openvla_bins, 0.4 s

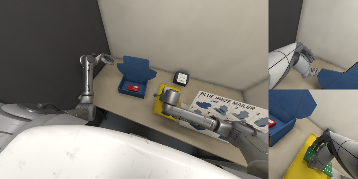R 231 59 723, 1 54 84, 35 -79 50, 51, tips 13 17 134, 24 83 136, 7 84 135, -11 79 131. L -188 -240 775, 81 24 53, 12 83 -55, 30, tips 15 -28 134, 25 -74 135, 6 -74 135, -11 -74 131. Base. Head 16 57. Camera 1499, 0 -55 -84

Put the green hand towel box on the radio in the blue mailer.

75 72 117 128 123 121 88 128 128 128 128 128 128 128 128 128 128 128 128 128 128 128 128 128 128 74 128 128 128 128 128 128 128 128 128 128 128 128 128 128 128 128 128
